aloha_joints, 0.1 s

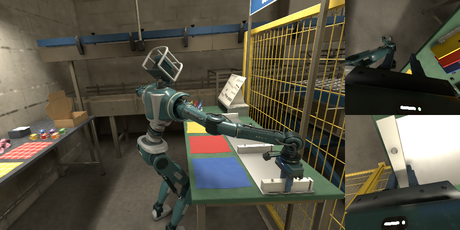R joints 110 97 -116 42 94 -85 -24, 190 -793 20, 1 1 -100, 51 86 2, 24. L joints 102 91 -82 131 104 -106 -59, 287 362 154, -1 -1 -100, 98 -18 -1, 42. Torso joints 353. Base. Camera -498 -1112 559, 45 84 -30, 87 -49 -7
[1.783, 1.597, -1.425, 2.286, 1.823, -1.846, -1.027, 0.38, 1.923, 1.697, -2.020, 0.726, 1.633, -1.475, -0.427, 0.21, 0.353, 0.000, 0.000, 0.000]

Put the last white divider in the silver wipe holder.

[1.783, 1.596, -1.425, 2.286, 1.823, -1.846, -1.027, 0.38, 1.920, 1.701, -2.012, 0.741, 1.618, -1.480, -0.415, 0.42, 0.353, 0.000, 0.000, 0.000]
